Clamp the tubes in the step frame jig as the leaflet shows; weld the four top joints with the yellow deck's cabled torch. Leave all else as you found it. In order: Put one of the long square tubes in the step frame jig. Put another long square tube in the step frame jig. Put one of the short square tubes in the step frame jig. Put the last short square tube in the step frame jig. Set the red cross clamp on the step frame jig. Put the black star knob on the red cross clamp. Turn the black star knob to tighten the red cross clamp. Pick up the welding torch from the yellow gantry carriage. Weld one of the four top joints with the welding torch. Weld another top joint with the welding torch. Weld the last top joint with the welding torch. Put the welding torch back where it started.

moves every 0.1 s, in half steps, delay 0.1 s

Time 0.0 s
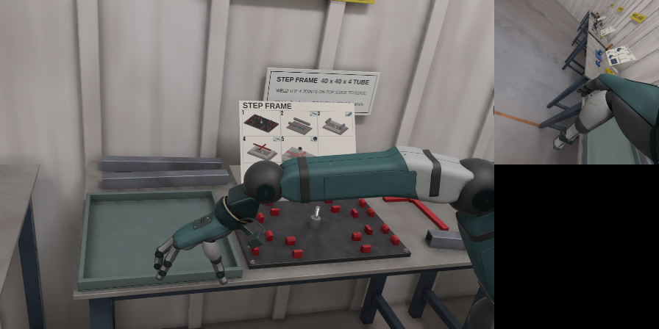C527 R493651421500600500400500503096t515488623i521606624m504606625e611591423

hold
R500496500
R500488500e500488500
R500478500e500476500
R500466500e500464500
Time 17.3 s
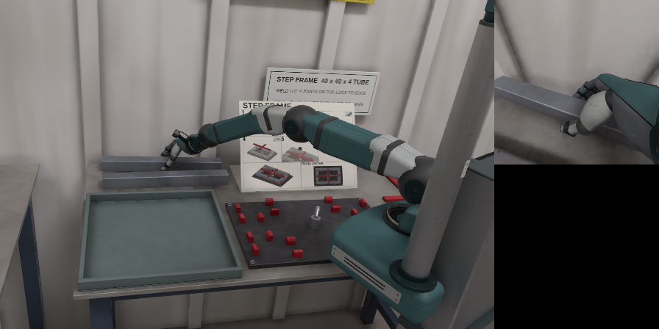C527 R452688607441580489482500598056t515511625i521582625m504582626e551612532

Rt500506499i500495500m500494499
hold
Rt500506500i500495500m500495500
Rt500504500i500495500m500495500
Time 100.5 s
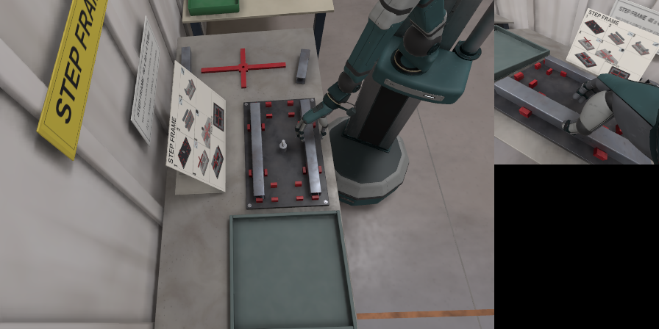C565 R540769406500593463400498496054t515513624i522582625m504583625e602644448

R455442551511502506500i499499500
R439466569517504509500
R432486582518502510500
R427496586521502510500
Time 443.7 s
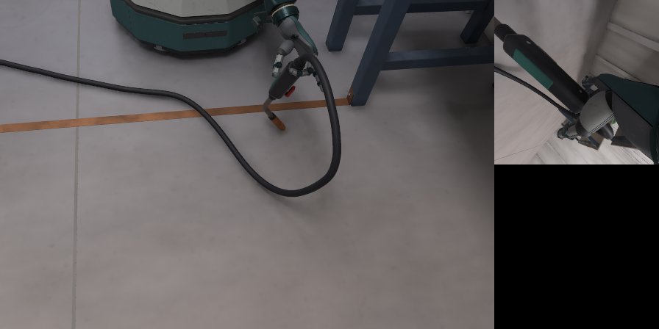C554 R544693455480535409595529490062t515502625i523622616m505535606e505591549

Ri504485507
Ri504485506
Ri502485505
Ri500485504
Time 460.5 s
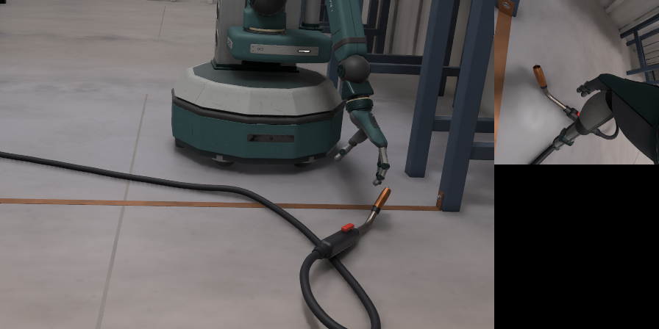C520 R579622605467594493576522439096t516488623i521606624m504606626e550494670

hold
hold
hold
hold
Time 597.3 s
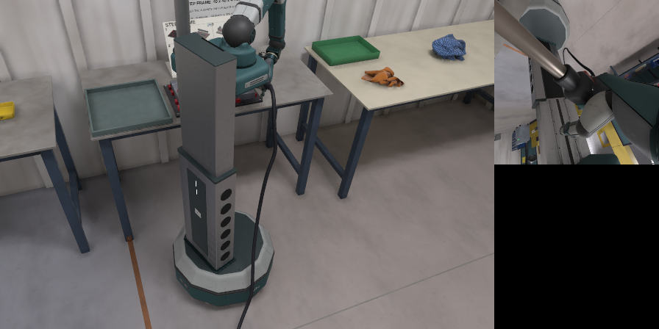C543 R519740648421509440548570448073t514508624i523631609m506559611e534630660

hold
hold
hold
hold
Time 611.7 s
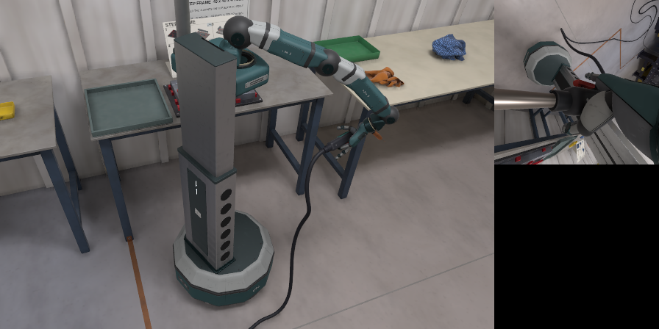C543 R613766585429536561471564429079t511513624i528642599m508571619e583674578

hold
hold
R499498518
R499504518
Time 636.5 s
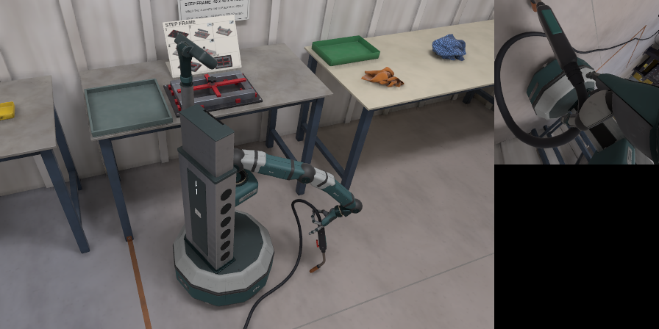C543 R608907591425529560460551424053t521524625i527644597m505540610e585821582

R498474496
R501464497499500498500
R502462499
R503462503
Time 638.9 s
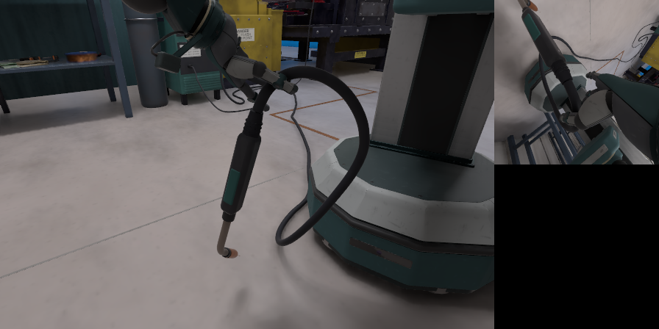C527 R519523358593533484495553585055t524525625i527644597m505544612e537434378

R524496467498490502500
R524496465500490500500
R522496465500490500500
R522498465498490500500
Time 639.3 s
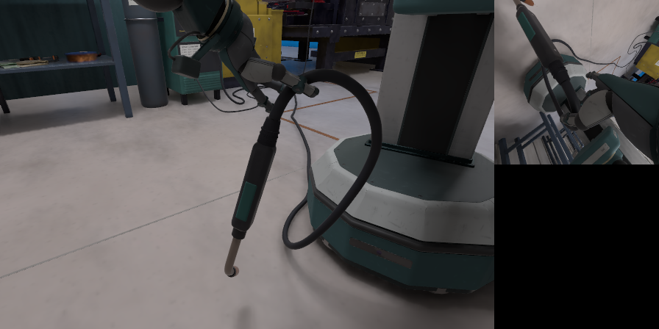C527 R525523350594533493488553584056t523524625i527644597m505546614e540434373

R524500467498490500500
R522504469500490500500
R521508471500492500500
R520510476500492500500
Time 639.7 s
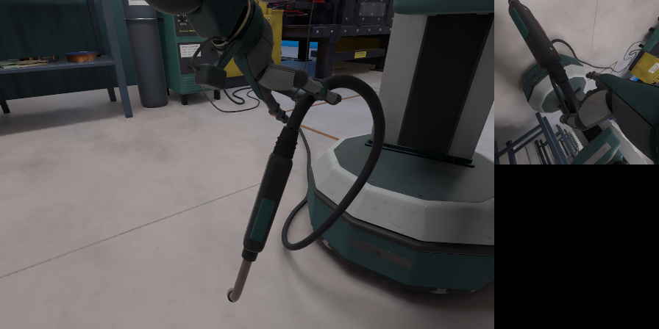C527 R530525344594533500482553583057t523523625i527644597m505546614e544436367

R518512480500494500500
R517516482500494500500
R515518483500494500500
R515518485500494498500
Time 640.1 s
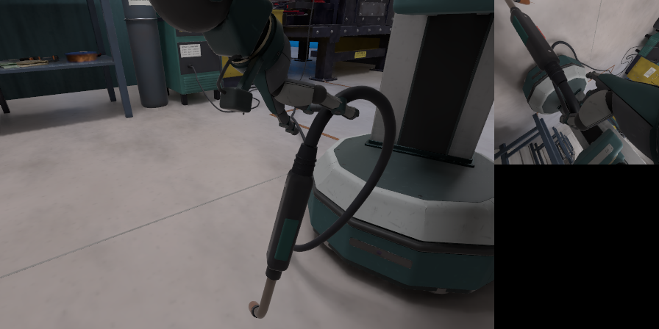C527 R533528340594533504478553582057t523523625i527644597m505546614e546440363

R516520487500496498500
R514520487500496500500
R516522487502496500500
R514520487500496500500
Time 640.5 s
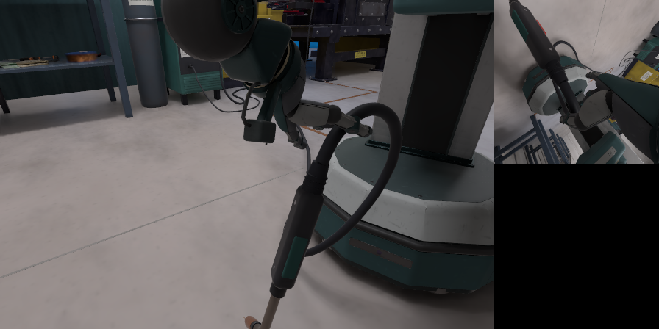C527 R537533337595531508475552582057t523523625i527644597m505546614e548445360

R512518489500496500500
R507508495
R502502500500500500500
hold
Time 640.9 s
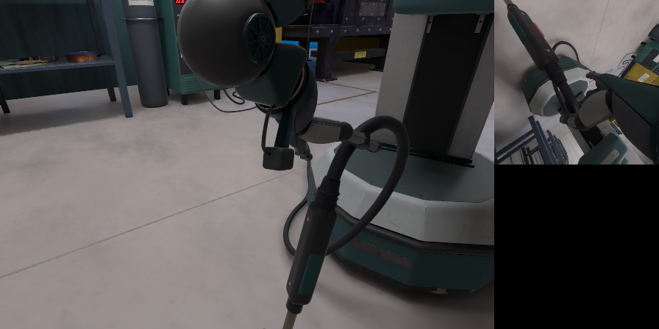C527 R539536336594531511474552581057t523523625i527644597m505546614e549448359

hold
hold
hold
R498494498
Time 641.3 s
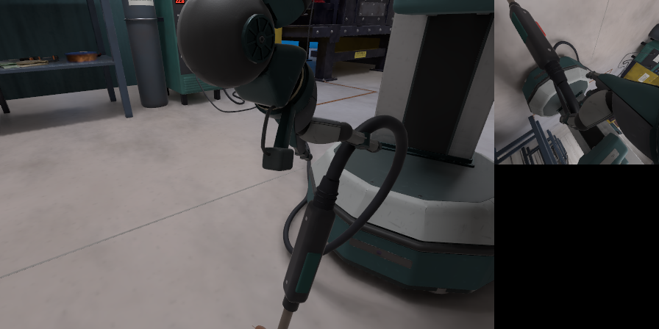C527 R539536336594531510474552581057t523523625i527644597m505546614e549449359

R497494496
hold
hold
hold
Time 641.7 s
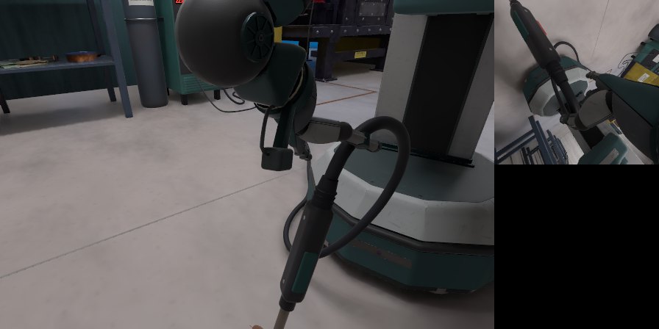C527 R538536336594531511474552581057t522523625i527644597m505546614e549449359

hold
hold
hold
hold
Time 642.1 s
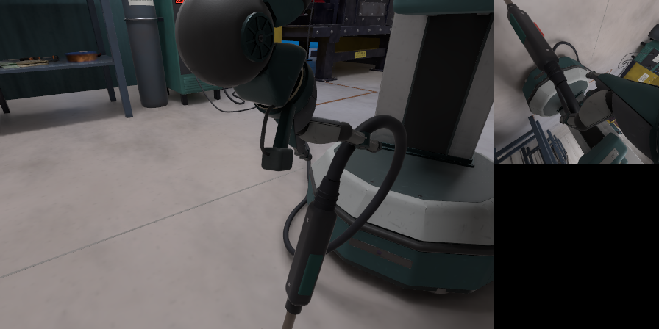C527 R538536336594531511474552581057t523523625i527644597m505546614e549449359

hold
hold
hold
hold
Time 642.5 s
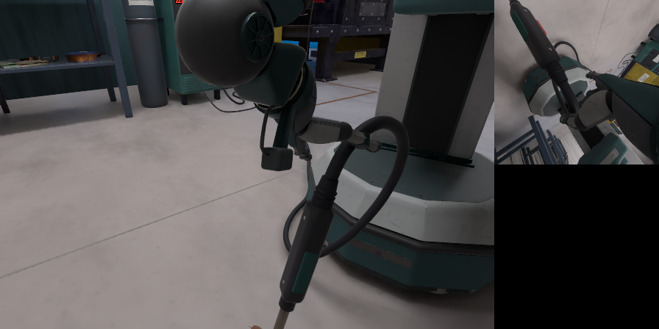C527 R538536336594531511474552581057t522523625i527644597m505546614e549449359

hold
hold
hold
hold
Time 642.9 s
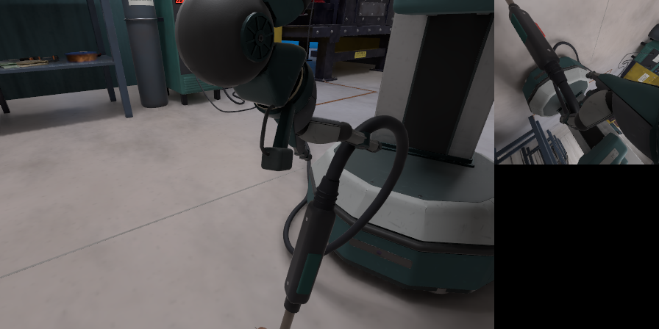C527 R538536336594531511474552581057t523523625i527644597m505546614e549449359

hold
hold
hold
hold
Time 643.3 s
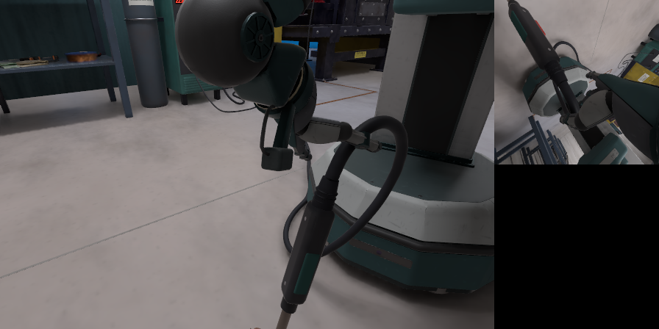C527 R538536336594531511474552581057t523523625i527644597m505546614e549449359

hold
hold
hold
hold
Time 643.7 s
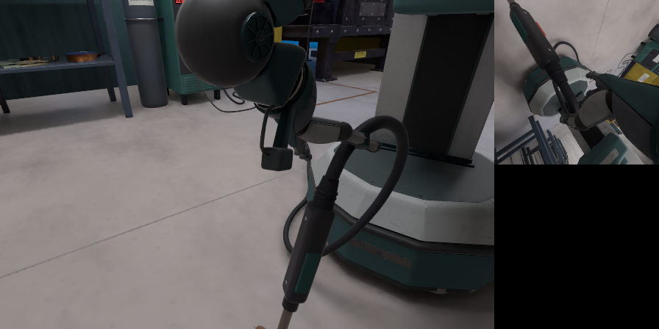C527 R538536336594531511474552581057t523523625i527644597m505546614e549449359

hold
hold
hold
hold
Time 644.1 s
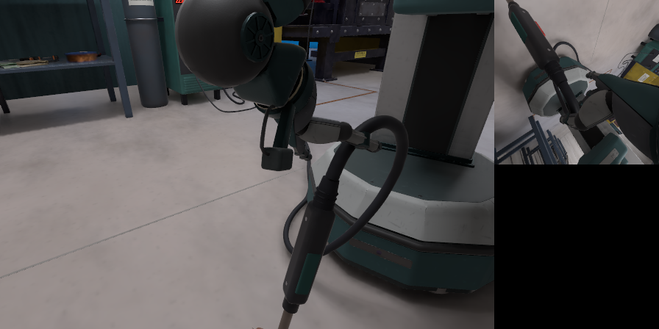C527 R538536336594531511474552581057t523523625i527644597m505546614e549449359

hold
hold
hold
hold
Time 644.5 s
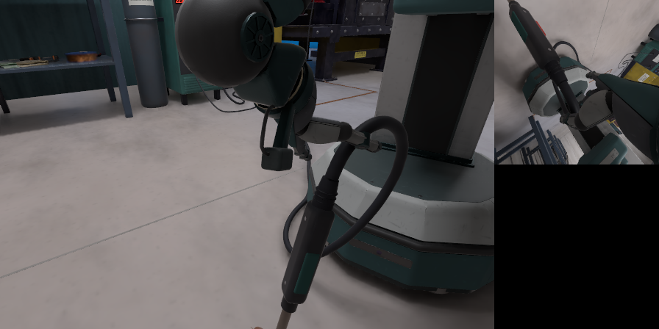C527 R538536336594531511474552581057t523523625i527644597m505546614e549449359

hold
hold
hold
hold
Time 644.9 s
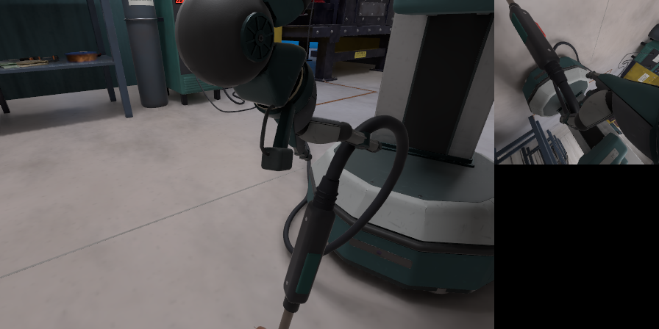C527 R538536336594531511474552581057t523523625i527644597m505546614e549449359

hold
hold
hold
hold
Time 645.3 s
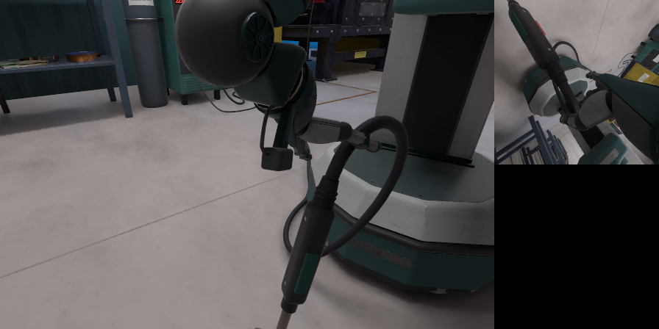C527 R538536336594531511474552581057t523523625i527644597m505546614e549449359

hold
hold
hold
hold
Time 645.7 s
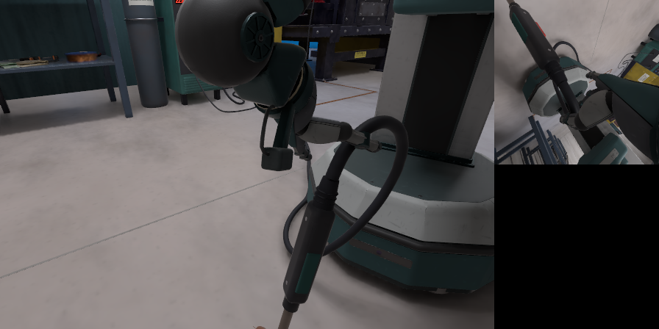C527 R538536336594531511474552581057t523523625i527644597m505546614e549449359

hold
hold
hold
hold
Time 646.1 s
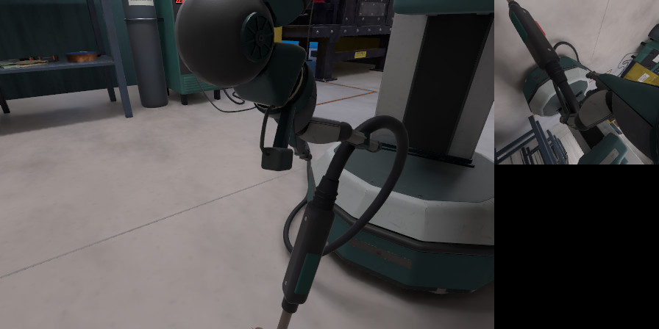C527 R538536336594531511474552581057t523523625i527644597m505546614e549449359

hold
hold
hold
hold
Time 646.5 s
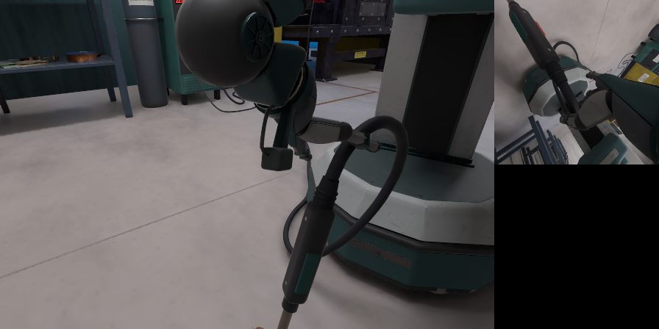C527 R538536336594531511474552581057t523523625i527644597m505546614e549449359

hold
hold
Rt498513500
hold
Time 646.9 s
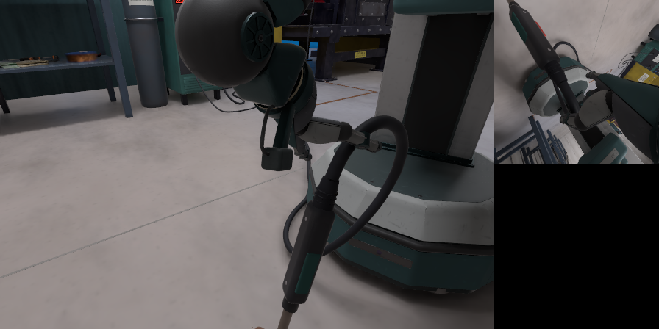C527 R538536336594531511474552581056t522525626i527644597m505548614e549449359

Rt498512499
hold
hold
R498496500500500500500
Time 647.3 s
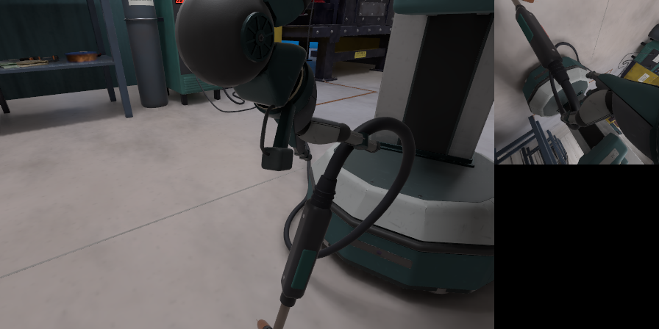C527 R538536336594531511474552581054t522527626i527644597m505549615e549449359

hold
hold
hold
hold
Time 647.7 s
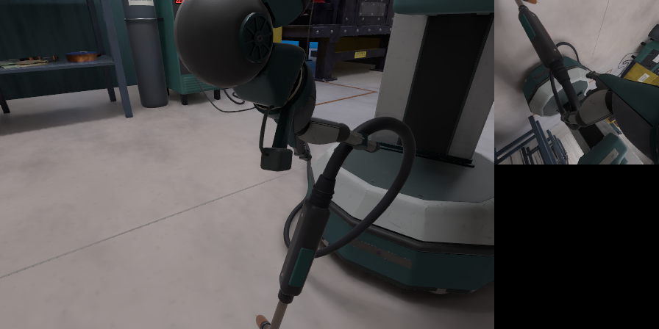C527 R538536335595531511474552581054t522527626i527644597m505549615e549449359

hold
hold
hold
hold
